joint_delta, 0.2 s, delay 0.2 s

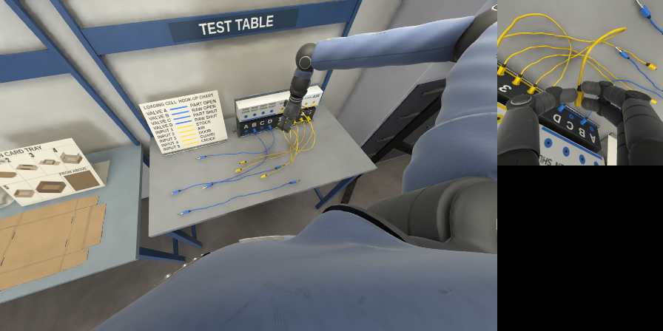R joints 99 59 -117 107 -70 -2 13, 699 -428 180, 2 1 -100, -57 82 -1, 4, tips 0 -15 159, 15 10 160, -15 13 161. Torso joints 891. Base. Head -17 57. Camera 124 -30 842, 51 -15 -84, -29 -96 0

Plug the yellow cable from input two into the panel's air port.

R524555492414479527530496t500515490i500489493m500487493 T497 B500500500 E501500
